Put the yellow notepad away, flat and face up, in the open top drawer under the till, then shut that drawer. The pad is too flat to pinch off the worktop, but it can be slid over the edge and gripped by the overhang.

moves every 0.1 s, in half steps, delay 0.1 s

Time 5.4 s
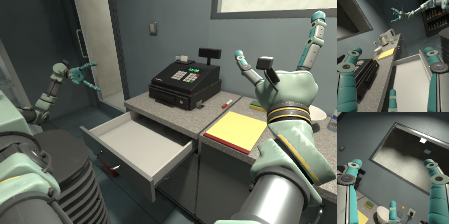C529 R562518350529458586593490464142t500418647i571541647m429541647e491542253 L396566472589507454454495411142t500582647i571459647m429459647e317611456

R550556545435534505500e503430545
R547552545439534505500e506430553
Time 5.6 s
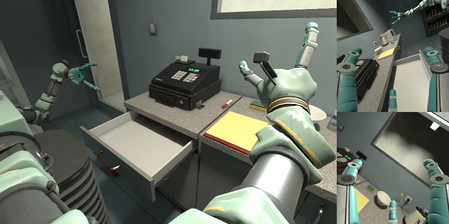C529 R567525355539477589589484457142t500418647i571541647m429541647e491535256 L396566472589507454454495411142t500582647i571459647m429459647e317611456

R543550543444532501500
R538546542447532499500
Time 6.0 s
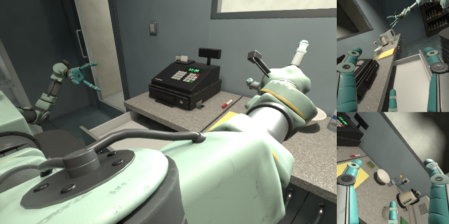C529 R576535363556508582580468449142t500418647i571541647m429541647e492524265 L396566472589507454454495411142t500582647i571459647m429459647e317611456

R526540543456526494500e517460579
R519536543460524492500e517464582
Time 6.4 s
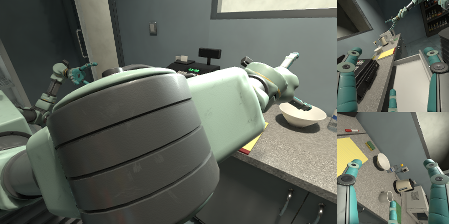C529 R581544371569527567570451448142t500418647i571541647m429541647e495517278 L396566472589507454454495411142t500582647i571459647m429459647e317611456

R507530547470520489500
R504530546473518490500e519494578
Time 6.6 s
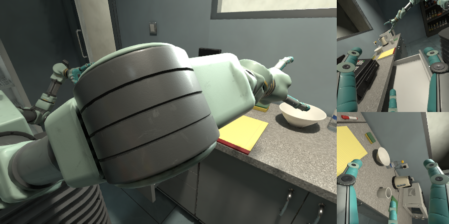C529 R583547374574531560565443449142t500418647i571541647m429541647e496515285 L396566472589507454454495411142t500582647i571459647m429459647e317611456

R500528547475514489500e518500576
R496528545476512488500e517506572
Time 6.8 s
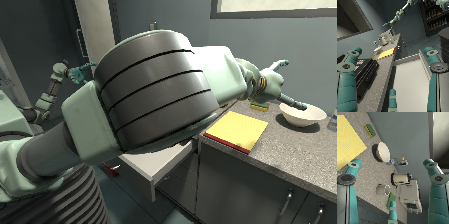C529 R584550379578534552560437451142t500418647i571541647m429541647e497513291 L396566472589507454454495411142t500582647i571459647m429459647e317611456

R493526545481510487500e514506571
R492524543483510487500e514508567
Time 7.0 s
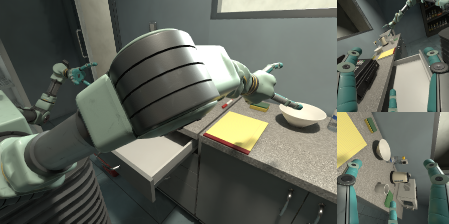C529 R584553383581535547556431454142t500418647i571541647m429541647e499514297 L396566472589507454454495411142t500582647i571459647m429459647e317611456

R490522541485508489500e513510562
R488520538486508491500e512512558
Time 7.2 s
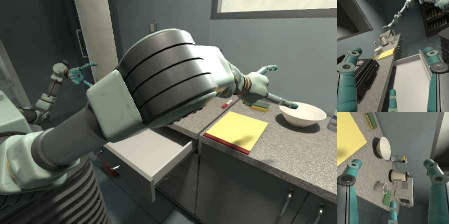C529 R583555387584534542552427456142t500418647i571541647m429541647e500514302 L396566472589507454454495411142t500582647i571459647m429459647e317611456

R487520534489506491500e510512555
R486518532491504491500e508512549
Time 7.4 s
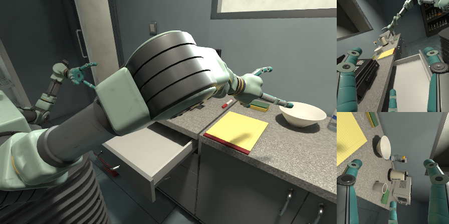C529 R582557390586533539548423458142t500418647i571541647m429541647e501515307 L396566472589507454454495411142t500582647i571459647m429459647e317611456

R487518529491504491500e507514544
R489514525493504493500e507514540
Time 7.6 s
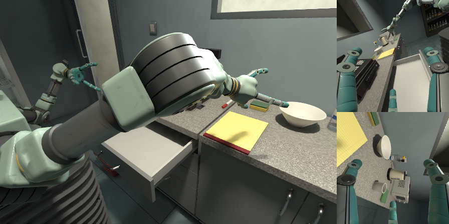C529 R581559393588532536546421460142t500418647i571541647m429541647e502516311 L396566472589507454454495411142t500582647i571459647m429459647e317611456

R490510520494502495500e506512535
R492508516495502496500e506512528
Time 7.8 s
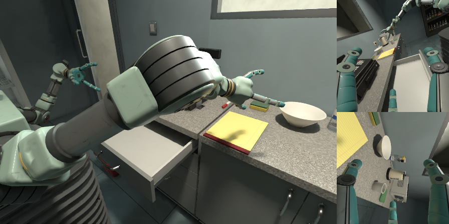C529 R580561396589531535543419461142t500418647i571541647m429541647e502517314 L396566472589507454454495411142t500582647i571459647m429459647e317611456

R492506513e505510524
R494506509498502497500
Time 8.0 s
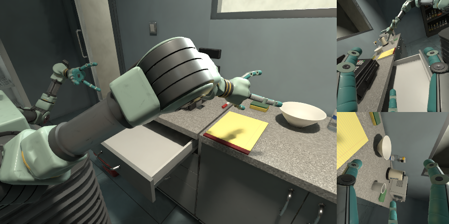C529 R580562398589530534542417463142t500418647i571541647m429541647e502518316 L396566472589507454454495411142t500582647i571459647m429459647e317611456

hold
R497500500
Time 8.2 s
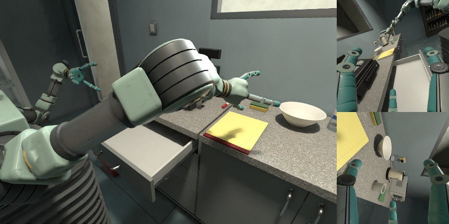C529 R579562399590530533541417463142t500418647i571541647m429541647e503518318 L396566472589507454454495411142t500582647i571459647m429459647e317611456

hold
hold
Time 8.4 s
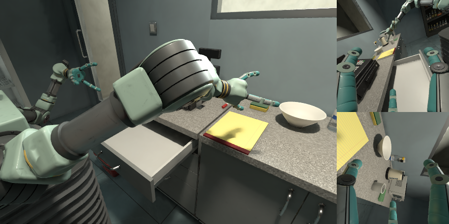C529 R579563399590529532541416463142t500418647i571541647m429541647e503519318 L396566472589507454454495411142t500582647i571459647m429459647e317611456

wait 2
R498496497
R498494494
hold
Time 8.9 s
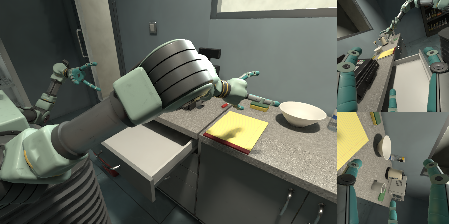C529 R579563399590529532541416463142t500418647i571541647m429541647e503519318 L396566472589507454454495411142t500582647i571459647m429459647e317611456

hold
hold
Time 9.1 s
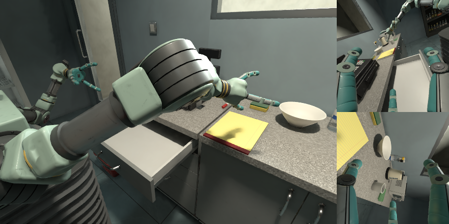C529 R579562399590529532540416463142t500418647i571541647m429541647e503518318 L396566472589507454454495411142t500582647i571459647m429459647e317611456

R499498498
Re497496510
Re490488517
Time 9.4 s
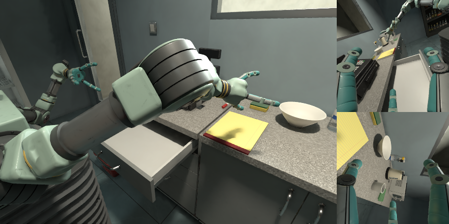C529 R579562399590529532541416463142t500418647i571541647m429541647e503518318 L396566472589507454454495411142t500582647i571459647m429459647e317611456

Re485480523
R493496487502498503500
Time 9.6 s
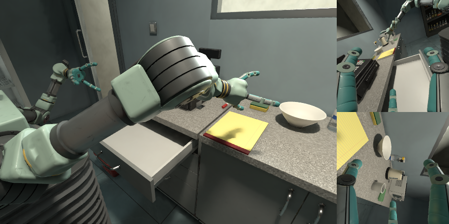C529 R579563399590529532541416463142t500418647i571541647m429541647e502517318 L396566472589507454454495411142t500582647i571459647m429459647e317611456

R476492450513498511500e503500436
R458492407525496521500e519532356
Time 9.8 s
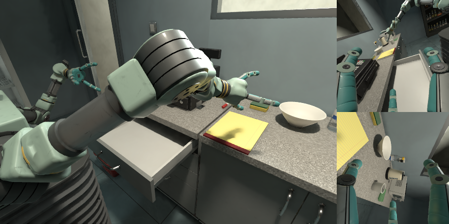C529 R578562398590530533541417463142t500418647i571541647m429541647e501515320 L395566472589507454454495411142t500582647i571459647m429459647e317611456

R446486374536496529500e516556311
R443486366537496530500e503568306
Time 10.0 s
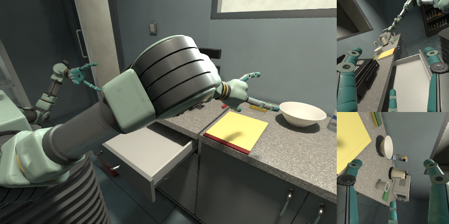C529 R574562390587533536547423457142t500418647i571541647m429541647e502517309 L395567472589507454454495411142t500582647i571459647m429459647e317611456

R443486371537496530500e486576320
R445490379537496530500e477590334
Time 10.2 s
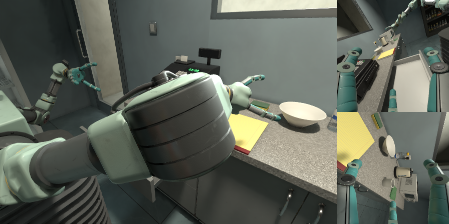C529 R569561378583537542555433449142t500418647i571541647m429541647e503522291 L396566471589507454454495411142t500582647i571459647m429459647e317611456

R451494388537496530500
R461502398538496529500
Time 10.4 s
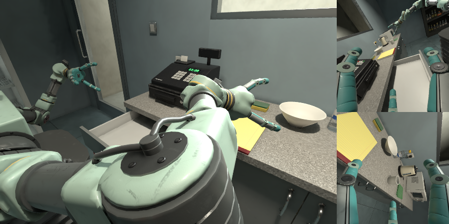C529 R565560367579539547561445443142t500418647i571541647m429541647e501530275 L396566472589507454454495411142t500582647i571459647m429459647e317611456

R473510416540498528500
R488520435540500528500
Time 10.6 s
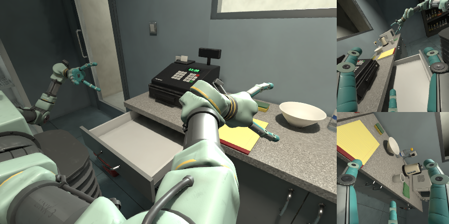C529 R561560359575540552566457438142t500418647i571541647m429541647e498542263 L395566472589507454454495411142t500582647i571459647m429459647e317611456

R502530459540502525500
R518538480542504524500
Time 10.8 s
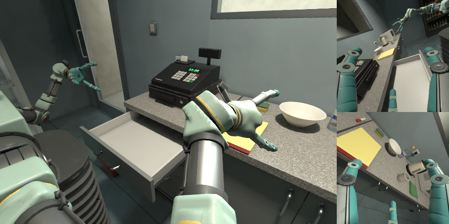C529 R560562354572539558569471434142t500418647i571541647m429541647e497558257 L396566472589507454454495411142t500582647i571459647m429459647e317611456

R535548504542506521500e499570506
R546552523541508520500e505524511
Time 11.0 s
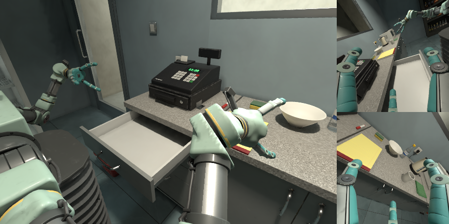C529 R562566353570537562570485430142t500418647i571541647m429541647e497569256 L396566472589507454454495411142t500582647i571459647m429459647e317611456

R548548532532508514500e512498516
R542540531526506508500e517510527
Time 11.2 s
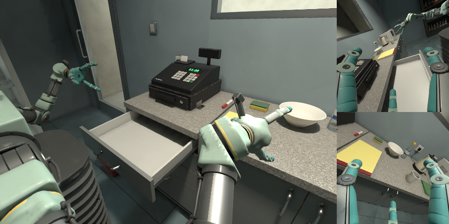C529 R567571355569533564569498427142t500418647i571541647m429541647e497573257 L396566472589507454454495411142t500582647i571459647m429459647e317611456

R537532530520506508500e519544536
R533532533520506508500
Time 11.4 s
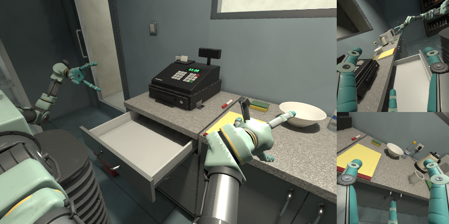C529 R571574358570531565567504426142t500418647i571541647m429541647e498573258 L396566472589507454454495411142t500582647i571459647m429459647e317611456

R541538550523508508500
R552548571528508512500
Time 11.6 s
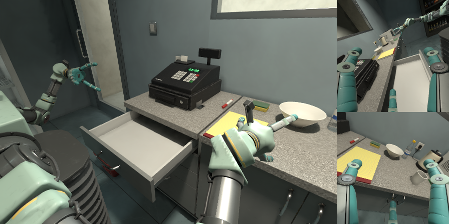C529 R574577361570529566566511425142t500418647i571541647m429541647e500578262 L396566472589507454454495411142t500582647i571459647m429459647e317611456

R556554595532510517500
R551550609533512518500
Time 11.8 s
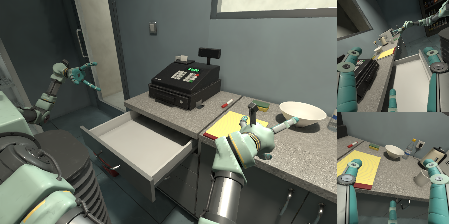C529 R579582368571526566563520425142t500418647i571541647m429541647e502589270 L396566472589507454454495411142t500582647i571459647m429459647e317611456

R539544615531512519500
R528536621528512519500
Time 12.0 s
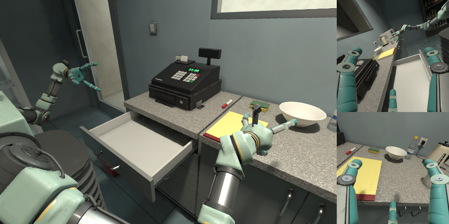C529 R584587378571523566559531425142t500418647i571541647m429541647e504598283 L396566472589507454454495411142t500582647i571459647m429459647e317611456

R516528622525510521500
R507522626522510521500
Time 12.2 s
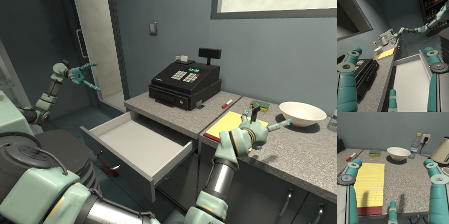C529 R586590389572522566554541427142t500418647i571541647m429541647e504605296 L396566472589507454454495411142t500582647i571459647m429459647e317611456

R499516624519508523500e490512643
R494510625518508522500e482506649
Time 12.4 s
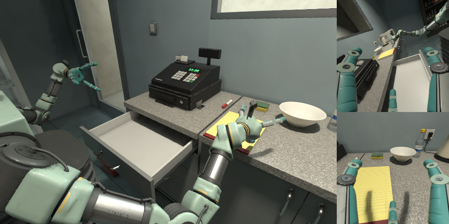C529 R587592400572523565549549428142t500418647i571541647m429541647e504608309 L396566472589507454454495411142t500582647i571459647m429459647e317611456

R487504623516508523500e475496649
R483504623514506522500e463494657
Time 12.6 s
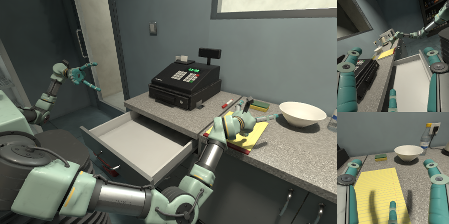C529 R586593411572524565544556430142t500418647i571541647m429541647e503608321 L396566472589507454454495411142t500582647i571459647m429459647e317611456

R480502623514506522500e462478649
R480500623514506522500e462462641
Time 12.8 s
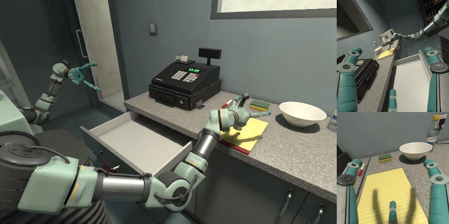C529 R585594422571527565539562432142t500418647i571541647m429541647e500608334 L396566472589507454454495411142t500582647i571459647m429459647e317611456

R480500623514506522500e460444633
R479500621512506523500
